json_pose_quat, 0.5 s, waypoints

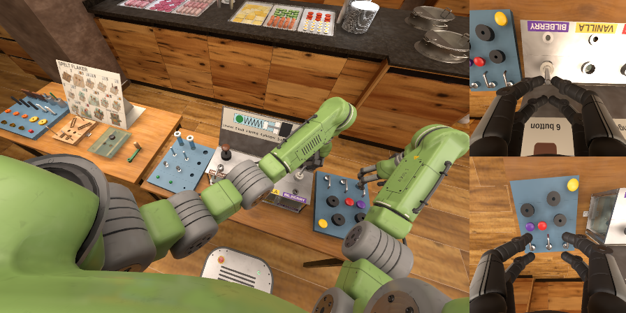R 494 -380 235, 0 0 -100, 4 100 0, 46, tips 18 -31 147, 18 31 146, -18 31 146, -18 -31 146. L 528 -144 232, 0 0 -100, 4 100 0, 9, tips 18 12 147, 18 -13 146, -18 -7 147, -18 9 146. Base. Camera 102 18 832, 52 16 -84, 28 -96 0
{"right": {"position": [0.494, -0.380, 0.235], "rotation": [0.001, 0.018, 1.000, 0.000], "gripper": 0.046, "thumb": [0.018, -0.031, 0.147], "index": [0.018, 0.031, 0.146], "middle": [-0.018, 0.031, 0.146], "ring": [-0.018, -0.031, 0.146]}, "left": {"position": [0.528, -0.144, 0.232], "rotation": [0.002, -0.020, -1.000, -0.002], "gripper": 0.009, "thumb": [0.018, 0.012, 0.147], "index": [0.018, -0.013, 0.146], "middle": [-0.018, -0.007, 0.147], "ring": [-0.018, 0.009, 0.146]}, "base": [0.000, 0.000, 0.000]}

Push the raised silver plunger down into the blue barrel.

{"right": {"index": [0.018, 0.031, 0.147], "middle": [-0.018, 0.031, 0.147], "ring": [-0.018, -0.031, 0.147]}, "left": {"position": [0.528, -0.144, 0.253], "rotation": [0.001, -0.020, -1.000, -0.001], "gripper": 0.016, "thumb": [0.018, 0.016, 0.147], "index": [0.018, -0.016, 0.146], "middle": [-0.018, -0.016, 0.147], "ring": [-0.018, 0.015, 0.146]}}
